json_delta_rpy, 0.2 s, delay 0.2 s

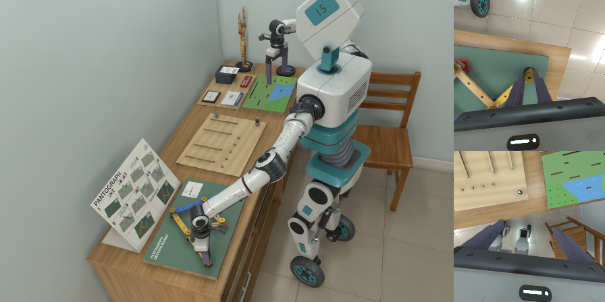R 417 -143 331, 0 0 -100, 0 -100 0, 128. L 135 771 64, 0 0 -100, -60 80 0, 24. Base. Camera -528 1308 1344, 51 -55 -66, -77 -63 -8

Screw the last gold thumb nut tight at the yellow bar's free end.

{"left": {"rotation": {"roll": 0.0, "pitch": 0.0, "yaw": -0.3}, "grip": 0.14}}
